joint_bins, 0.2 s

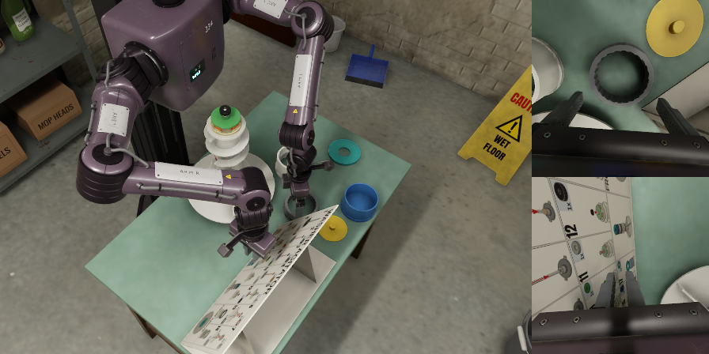R joints 113 56 -129 103 -69 8 53, 468 -318 873, 0 0 -100, -99 17 0, 15. L joints 98 -8 -132 77 -49 17 -145, 466 -51 775, 0 -1 -100, 59 -81 0, 110. Torso joints 699. Base. Camera 717 -749 1915, -26 52 -82, 88 48 2

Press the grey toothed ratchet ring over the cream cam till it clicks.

128 128 128 128 128 128 128 35 128 128 128 128 128 128 128 255 128 128 128 128
